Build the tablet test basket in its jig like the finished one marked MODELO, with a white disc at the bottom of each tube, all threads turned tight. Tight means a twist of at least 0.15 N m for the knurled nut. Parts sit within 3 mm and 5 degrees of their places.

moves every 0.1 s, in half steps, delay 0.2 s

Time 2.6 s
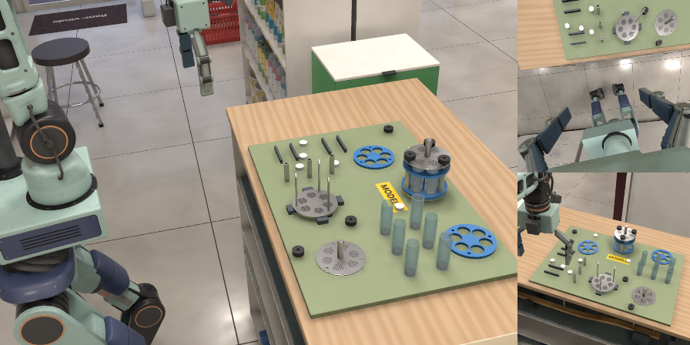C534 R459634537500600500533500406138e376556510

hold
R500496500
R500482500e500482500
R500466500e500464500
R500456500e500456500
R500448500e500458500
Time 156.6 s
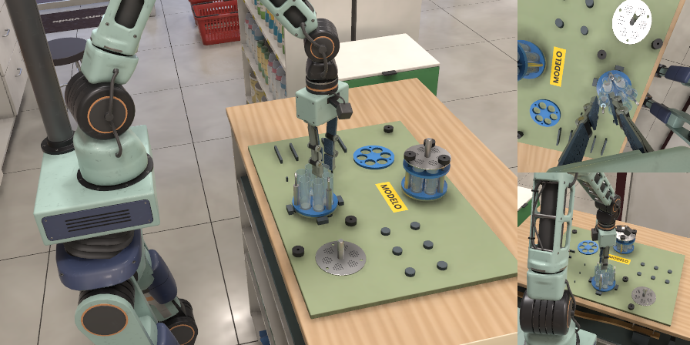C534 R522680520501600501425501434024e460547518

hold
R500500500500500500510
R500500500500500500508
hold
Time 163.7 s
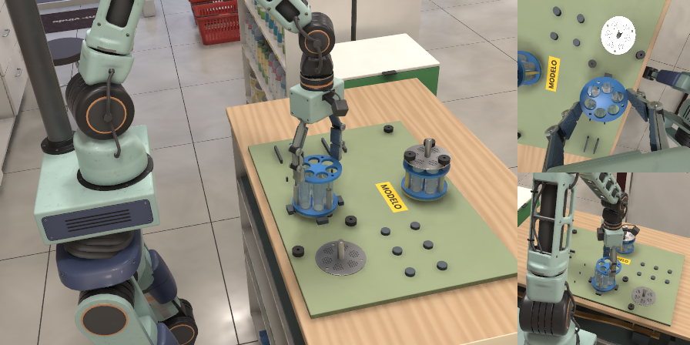C534 R519674512500600500425500433098e455543513

R497502507
R495502509
R495502509
R497502508
R497504510
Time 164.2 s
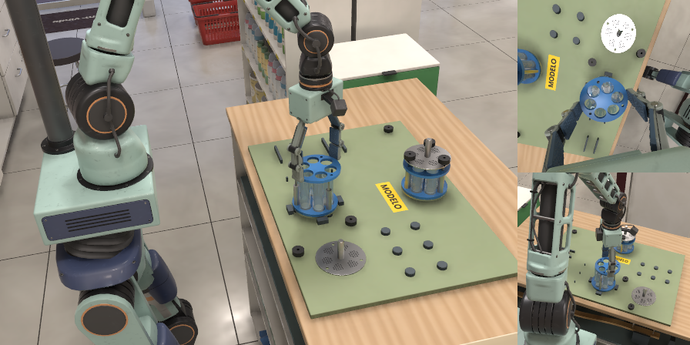C534 R518674513500600500425500433098e455543514

R497504508
R497506507
R499508504
R500510502
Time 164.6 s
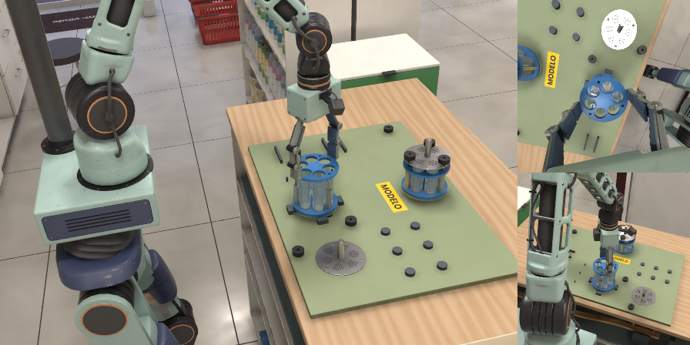C534 R517675515499600500425499433098e455544514

R500510500
R500512500
R500512500
R500510500
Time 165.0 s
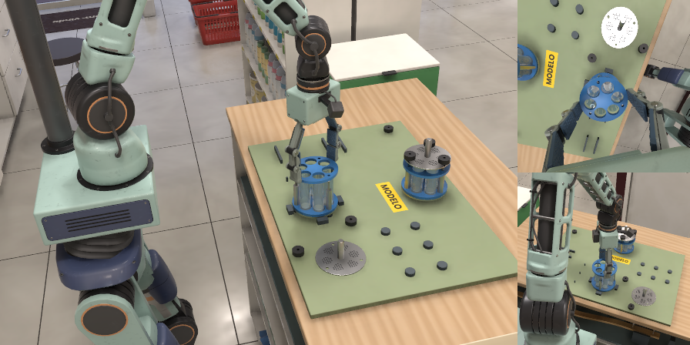C534 R517677516500600500425500433098e456544515

R500510500
R500510500
R500510500
R500510500
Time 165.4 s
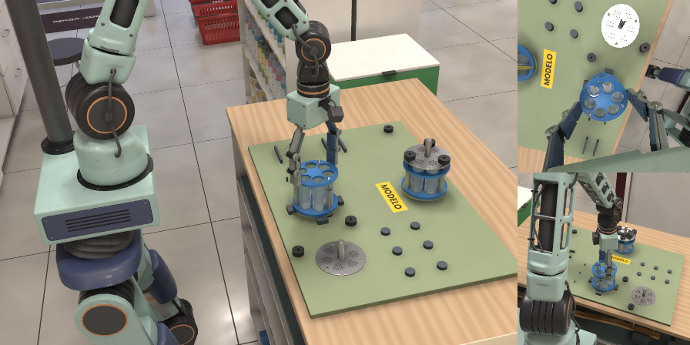C534 R517679516500600500426500433098e457545515

R500510500
R500512500
R500512500
R500510500
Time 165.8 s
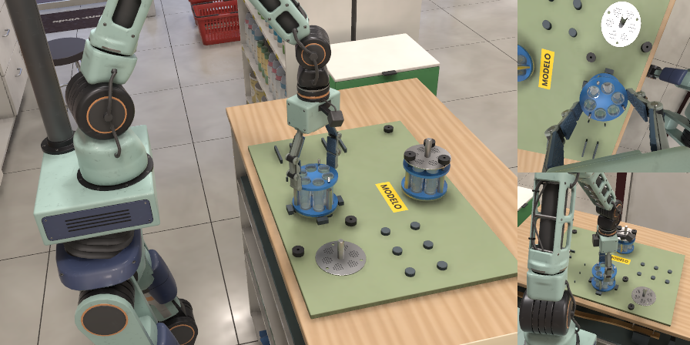C534 R517682516499600500425500433098e459546516

R500506500
hold
R500502500
hold
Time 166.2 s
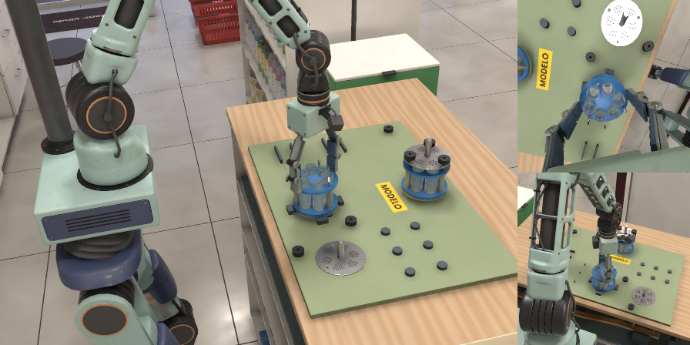C534 R517684516500600500425500433098e460547516

hold
R500502500500500500511
hold
hold
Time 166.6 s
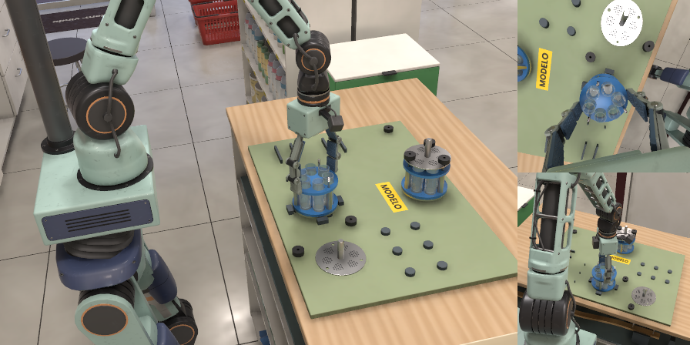C534 R517684516499600500425499433098e460547516

hold
R500490500
R500474500
R501466492
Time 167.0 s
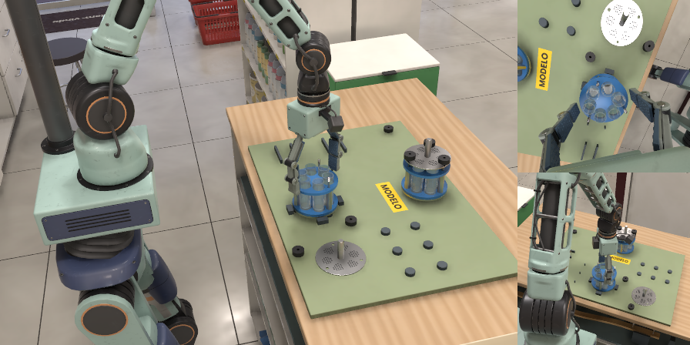C534 R517684516499600500425499433109e461547516

R505470475
R511478452500500500496
R516486429500496500500
R517494419500488500477
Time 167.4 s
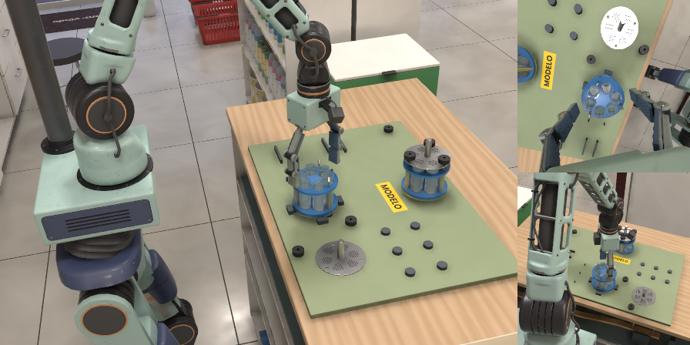C534 R517679514500600500426500433109e457545514

R516502425500476500500
R515506433498468500460
R513508436498466500460
R515510435500466500460
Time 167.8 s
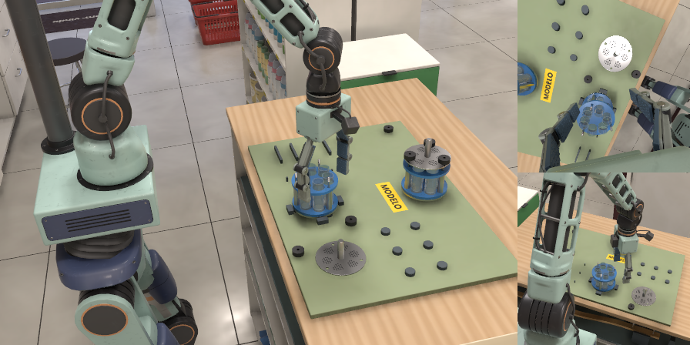C534 R521676498500600500432500426109e459545508

R515514433500466500460
R514518439500466500460
R511522446500470500465
R508524458498476498476
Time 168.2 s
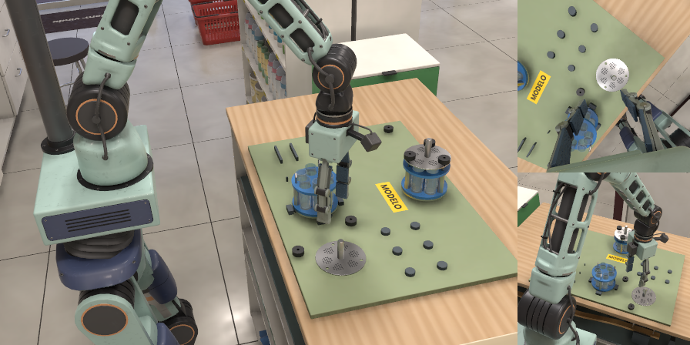C534 R524679483499600500454500411069e464547501

R505524475498484498500
R502516488
R501508496
R502502500500500500500
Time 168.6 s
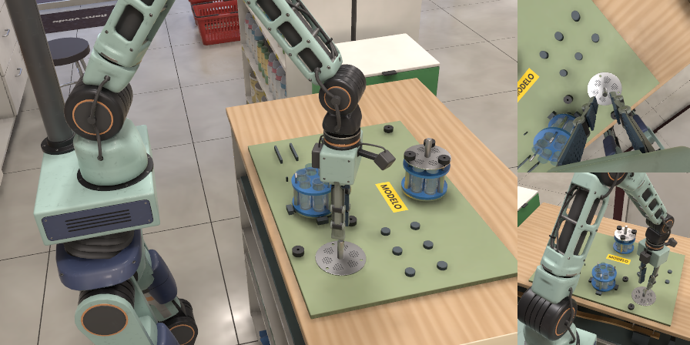C534 R526683475499600500470500405030e469550495

hold
R500500500
hold
hold
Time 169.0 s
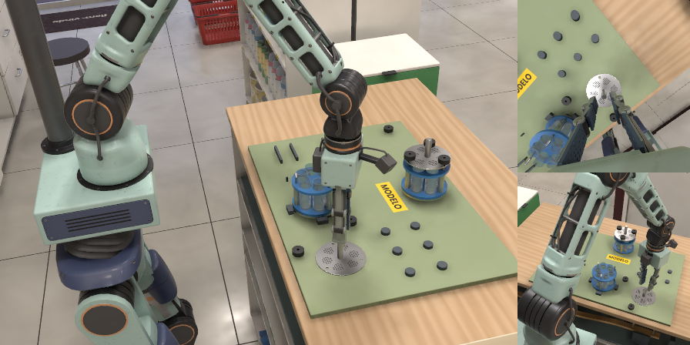C534 R526685474499600500472500404030e470551495

hold
R500514500
R498530500
R498540500
R500542498
R500532498
